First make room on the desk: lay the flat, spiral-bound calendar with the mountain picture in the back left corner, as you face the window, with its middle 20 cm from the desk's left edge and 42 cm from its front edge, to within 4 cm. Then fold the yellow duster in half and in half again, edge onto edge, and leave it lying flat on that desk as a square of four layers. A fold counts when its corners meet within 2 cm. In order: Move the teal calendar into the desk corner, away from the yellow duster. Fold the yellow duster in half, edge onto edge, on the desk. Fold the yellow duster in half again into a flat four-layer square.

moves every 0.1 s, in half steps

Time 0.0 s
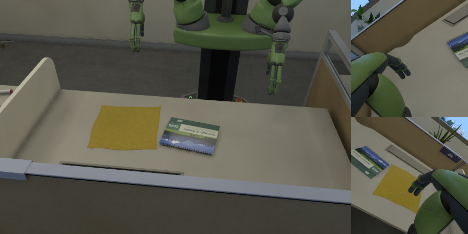C539 R466649562500600500488500401118t515472641i523610644m506610644e480529657 L595665511500600500512500599119t515527641i523390644m506390644e645541586

R500498502 L500498502m500501500
L488502501500504500500t500496502i500505500m500505500
L467510499500510502500
L436520495500518502500i500505500m500505500
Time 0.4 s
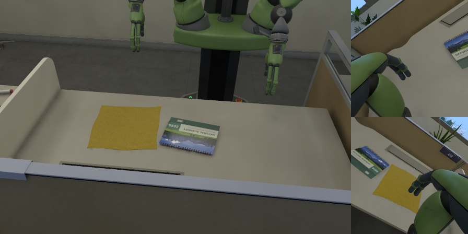C539 R466649562500600500488500401118t515472641i523610644m506610644e480529657 L591667511500600500515500599115t515524642i523394644m506394644e644542585

L406528492501524504500t500495501i500502500m500501500
L388534491501530504500t500488503i500506501m500503500
L383534490501532506500t500499500i500501500m500501500
L381534491501532506500
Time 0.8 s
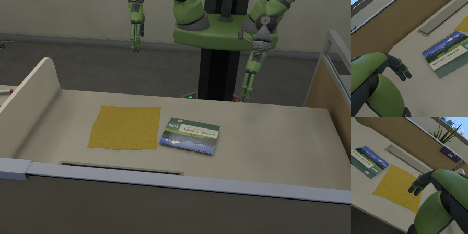C539 R466649562500600500488500401118t515472641i523610644m506610644e480529657 L574672509498600502531499595104t515516644i523399644m506397644e636548575

L381534491501532506500e436544450
L381536491501532506500e431546456
L383536490501532506500t500501500e426548461
L383536490501532506500e421550466
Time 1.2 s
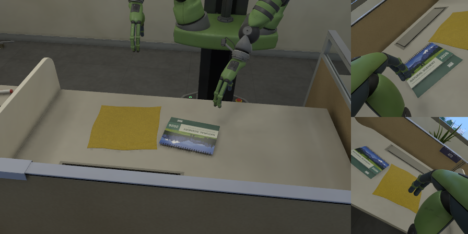C539 R466649562500600500488500401118t515472641i523610644m506610644e480529657 L551679507495600504550499587110t515521643i523397644m506397644e623557567

L381534489499532506500e418552471
L381534489499532506500e442568457
L383534488499532506500e476594438
L387542488501532506500
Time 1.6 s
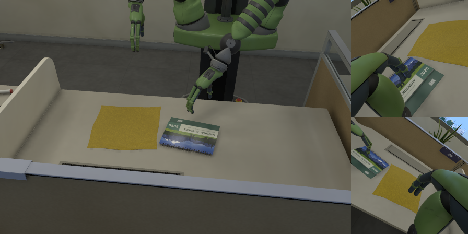C539 R466649562500600500488500401118t515472641i523610644m506610644e480529657 L529686505493600505567500574110t515522643i523397644m506397644e612569559

L393550486501532506500
L406556490501530506500
L423556492501526504500
L441548494499520504500
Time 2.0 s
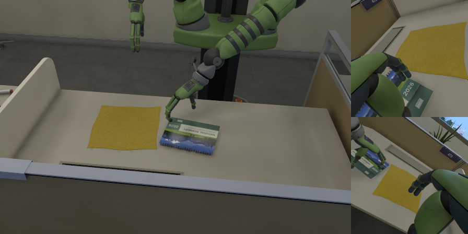C539 R466649562500600500488500401118t515472641i523610644m506610644e480529657 L509698503492599509581501559110t515522643i523397644m506397644e611593548

L456538497499514504500
L475524497498510502500
L490510500
hold
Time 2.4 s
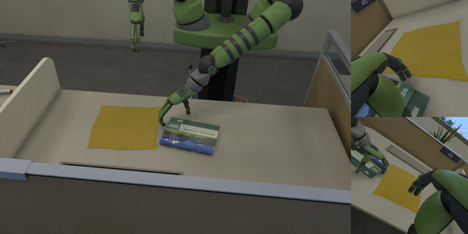C539 R466649562500600500488500401118t515472641i523610644m506610644e480529657 L504702502492599509584502554110t515522643i523397644m506397644e608604545

L500496502500500502500
hold
hold
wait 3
L505496503
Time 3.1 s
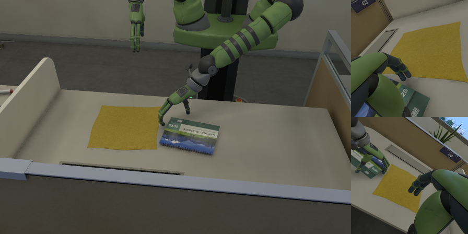C539 R466649562500600500488500401118t515472641i523610644m506610644e480529657 L504702502491599509584503554110t515522643i523397644m506397644e609604545

hold
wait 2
L500498502
L500504502
L498508502
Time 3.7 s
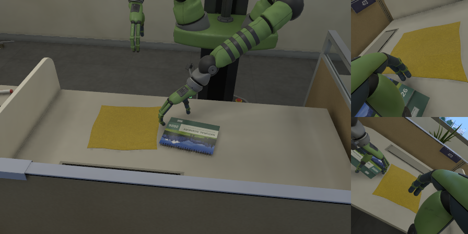C539 R466649562500600500488500401118t515472641i523610644m506610644e480529657 L504702502491599509584503554110t515522643i523397644m506397644e609604545

L498512502
L498510502
L500510502
L502510502
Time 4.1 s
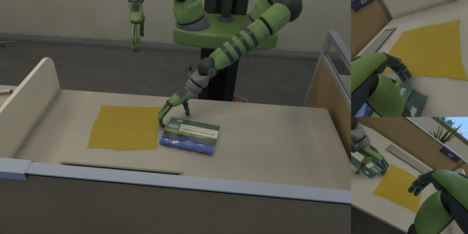C539 R466649562500600500488500401118t515472641i523610644m506610644e480529657 L504704502491599509584503554110t515522643i523397644m506397644e608605545

L502512502
L502512502
L502498502
hold
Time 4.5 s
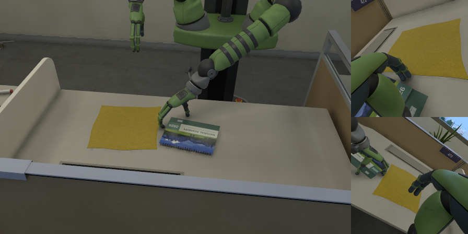C539 R466649562500600500488500401118t515472641i523610644m506610644e480529657 L504705502491599509584503554111t515522643i523397644m506397643e607606545

hold
hold
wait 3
L501500496
L501500485
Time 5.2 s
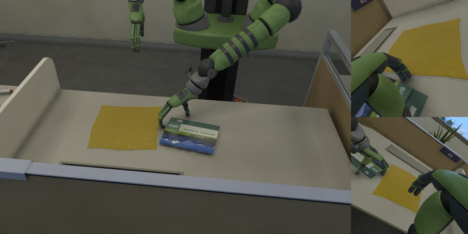C539 R466649562500600500488500401118t515472641i523610644m506610644e480529657 L504705502491599509584503554111t515522643i523397644m506397644e607606545

L504502472
L508502463
L527502462t499499500
L547500463
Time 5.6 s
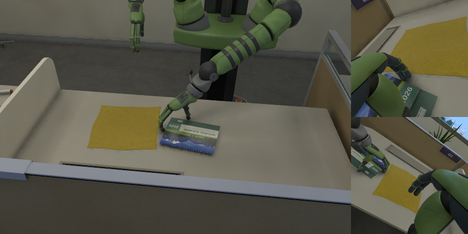C539 R466649562500600500488500401118t515472641i523610644m506610644e480529657 L505705496491599509584503554111t516522643i523397644m507396643e609611544

L567500461m499500501
L577502461
L581502458
L583502458
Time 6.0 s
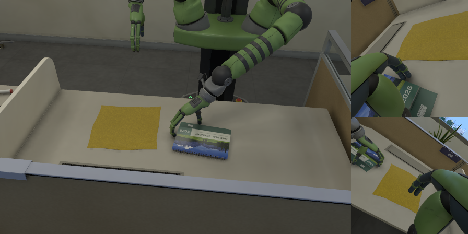C539 R466649562500600500488500401118t515472641i523610644m506610644e480529657 L517705489491599509584503554111t515521643i523397644m506395644e619613542

L583502456m499502500
L584502455m499503500
L584502455t499500500
L584500455
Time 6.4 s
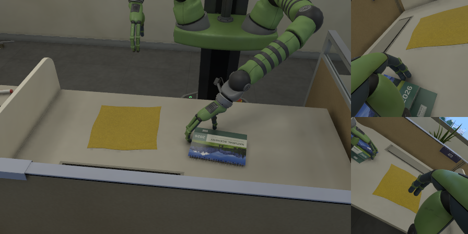C539 R466649562500600500488500401118t515472641i523610644m506610644e480529657 L530705482491599509584503554111t515521643i523397644m506395644e630616541

L585502457t499500500m499503500
L583502458
L583502458
L583500456
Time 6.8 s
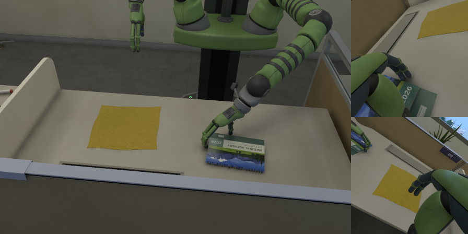C539 R466649562500600500488500401118t515472641i523610644m506610644e480529657 L546705473491599509584503554111t515522643i523397644m506397643e640620541

L583502456m500502501
L583502456
L583502458
L585502457
